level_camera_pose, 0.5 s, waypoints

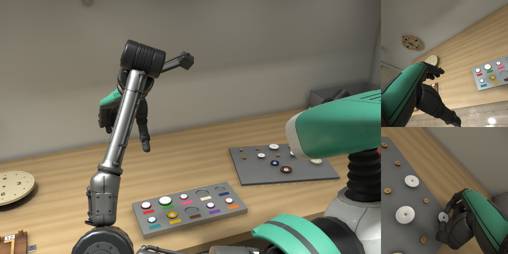R 399 706 1302, -1 100 0, -46 0 89, 9, tips 17 29 106, 18 63 108, 6 43 66, -10 41 59, -21 40 54. L -134 393 770, 0 100 0, 57 0 -82, 96, tips 15 12 123, 21 -106 124, 4 -106 125, -13 -107 122, -28 -104 102. Base. Camera 1578, -1 44 90, 100 3 0
R600676576499600500454500589009t500500500i500500500m500500500r500500500l500500500 L466598442500600500557500418096t500500500i500500500m500500500r500500500l500500500 B500500500

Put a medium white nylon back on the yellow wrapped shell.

R561671545499600500441500581006t500501499i500496498
